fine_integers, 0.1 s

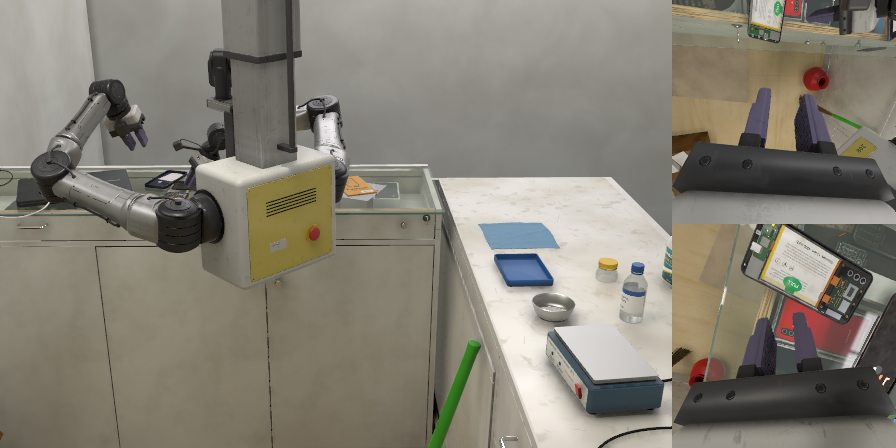R 557 -151 64, 28 43 -86, 95 -28 17, 21. L 550 28 236, 0 -45 -89, -73 -60 31, 28. Base. Camera -1476 1176 866, 67 -64 -36, -69 -72 -1
55732,-15132,6364,-22572,-17678,-7535,2100,54969,2770,23587,24732,-10834,2555,2804,0,0,0

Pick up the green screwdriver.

57906,-20203,6849,-20173,-22468,-5809,2100,53842,2699,26818,24899,-6408,1915,2804,-4,-1,4
